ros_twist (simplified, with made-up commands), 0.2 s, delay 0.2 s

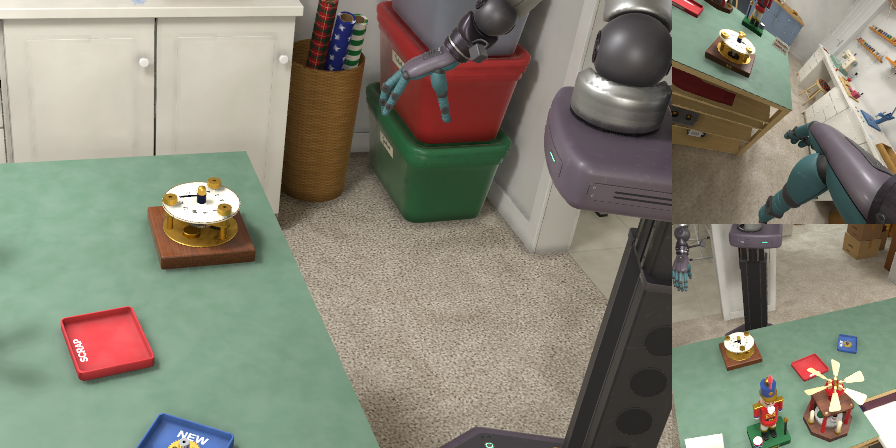R 349 -298 156, 0 0 -100, 100 0 0, 96, tips 15 -12 123, 21 106 124, 4 106 125, -13 107 122, -28 104 102. Base. Camera 439 1424 977, 2 -84 -54, -99 -9 11

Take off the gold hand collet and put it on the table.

twist: {linear: {x: 0.000, y: 0.000, z: 0.000}, angular: {x: 0.00, y: 0.00, z: 0.00}}
gripper: {position: 0.086}
thumb: {thumb_x: 0.000, thumb_y: 0.000, thumb_z: 0.000}
index: {index_x: -0.020, index_y: 0.000, index_z: 0.000}
middle: {middle_x: 0.000, middle_y: -0.212, middle_z: -0.075}
ring: {ring_x: 0.000, ring_y: -0.210, ring_z: -0.030}
little: {little_x: 0.010, little_y: -0.120, little_z: 0.035}
cmd_vel: {linear: {x: 0.000, y: 0.000}, angular: {z: 0.00}}
